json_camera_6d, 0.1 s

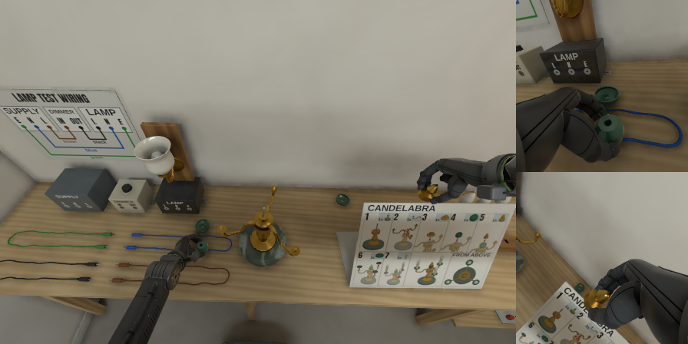R 359 44 463, -6 66 75, -12 -75 65, 18, tips 12 24 104, 19 56 105, 6 52 105, -8 36 47, -18 35 42. L -203 264 778, 47 37 80, 47 67 -58, 37, tips 13 -14 104, 20 -65 105, 5 -63 105, -8 -34 53, -18 -33 49. Base. Head 3 49. Camera 1583, 0 -66 -75
{"right": {"position": [0.359, 0.044, 0.463], "rotation": [-0.991, 0.051, -0.127, -0.122, -0.748, 0.652], "gripper": 0.018, "thumb": [0.012, 0.024, 0.104], "index": [0.019, 0.056, 0.105], "middle": [0.006, 0.052, 0.105], "ring": [-0.008, 0.036, 0.047], "little": [-0.018, 0.035, 0.042]}, "left": {"position": [-0.203, 0.264, 0.778], "rotation": [0.750, -0.647, -0.139, 0.466, 0.666, -0.583], "gripper": 0.037, "thumb": [0.013, -0.014, 0.104], "index": [0.020, -0.065, 0.105], "middle": [0.005, -0.063, 0.105], "ring": [-0.008, -0.034, 0.053], "little": [-0.018, -0.033, 0.049]}, "base": [0.000, 0.000, 0.000], "head": [0.051, 0.850]}

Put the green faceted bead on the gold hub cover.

{"right": {"position": [0.359, 0.044, 0.463], "rotation": [-0.991, 0.051, -0.127, -0.122, -0.748, 0.652], "gripper": 0.003, "thumb": [0.015, 0.045, 0.097], "index": [0.018, 0.042, 0.100], "middle": [0.005, 0.045, 0.101], "ring": [-0.008, 0.036, 0.047], "little": [-0.018, 0.035, 0.042]}, "left": {"position": [-0.203, 0.258, 0.772], "rotation": [0.751, -0.646, -0.141, 0.464, 0.666, -0.583], "gripper": 0.022, "thumb": [0.014, -0.026, 0.102], "index": [0.019, -0.057, 0.104], "middle": [0.005, -0.056, 0.103], "ring": [-0.008, -0.034, 0.052], "little": [-0.017, -0.033, 0.047]}, "base": [0.000, 0.000, 0.000], "head": [0.049, 0.849]}
